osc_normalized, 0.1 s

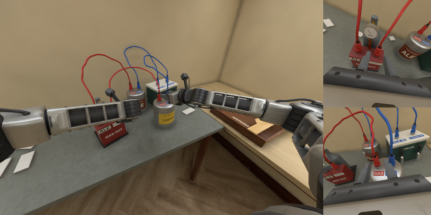R 601 -271 238, 91 25 -34, 26 -96 0, 38. L 604 -4 197, 80 29 -52, 35 -94 1, 37. Base. Camera 121 -35 518, 76 -33 -56, -40 -92 0

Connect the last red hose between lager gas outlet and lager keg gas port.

[-0.046, -0.113, 0.063, 0.012, -0.004, -0.002, 0.23, -0.112, 0.047, 0.060, 0.002, -0.008, -0.004, 0.23, 0.000, 0.000, 0.000]
